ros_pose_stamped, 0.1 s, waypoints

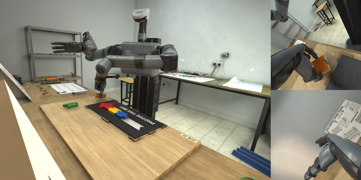R 514 -284 1214, 89 46 -2, 46 -88 -14, 96, tips 17 -13 122, 29 106 124, 6 107 125, -18 107 121. L 392 -118 917, 8 -12 -99, 74 67 -2, 29, tips 15 -13 123, 26 -73 125, 6 -44 69, -13 -40 61. Base. Camera 1140 483 1209, -88 -41 -26, -44 90 6
right_pose: {position: {x: 0.5137, y: -0.2842, z: 1.2136}, orientation: {x: -0.704, y: -0.123, z: -0.666, w: 0.213}}
right_gripper: {position: 0.0960}
right_thumb: {thumb_x: 0.0168, thumb_y: -0.0127, thumb_z: 0.1219}
right_index: {index_x: 0.0291, index_y: 0.1059, index_z: 0.1235}
right_middle: {middle_x: 0.0056, middle_y: 0.1070, middle_z: 0.1246}
right_ring: {ring_x: -0.0180, ring_y: 0.1068, ring_z: 0.1211}
left_pose: {position: {x: 0.3924, y: -0.1177, z: 0.9172}, orientation: {x: 0.401, y: 0.913, z: -0.039, w: 0.059}}
left_gripper: {position: 0.0288}
left_thumb: {thumb_x: 0.0155, thumb_y: -0.0131, thumb_z: 0.1234}
left_index: {index_x: 0.0259, index_y: -0.0728, index_z: 0.1249}
left_middle: {middle_x: 0.0056, middle_y: -0.0441, middle_z: 0.0687}
left_ring: {ring_x: -0.0132, ring_y: -0.0400, ring_z: 0.0607}
base: {forward: 0.0000, left: 0.0000, turn_left: 0.000}

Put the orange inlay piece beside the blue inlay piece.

right_pose: {position: {x: 0.5135, y: -0.2837, z: 1.2139}, orientation: {x: -0.704, y: -0.123, z: -0.666, w: 0.212}}
left_pose: {position: {x: 0.4036, y: -0.0975, z: 0.9310}, orientation: {x: 0.333, y: 0.940, z: -0.034, w: 0.061}}
left_gripper: {position: 0.0148}
left_thumb: {thumb_x: 0.0176, thumb_y: -0.0271, thumb_z: 0.1216}
left_index: {index_x: 0.0249, index_y: -0.0588, index_z: 0.1219}
left_middle: {middle_x: 0.0056, middle_y: -0.0441, middle_z: 0.0657}
left_ring: {ring_x: -0.0132, ring_y: -0.0410, ring_z: 0.0577}
base: {forward: 0.0007, left: 0.0000, turn_left: 0.000}
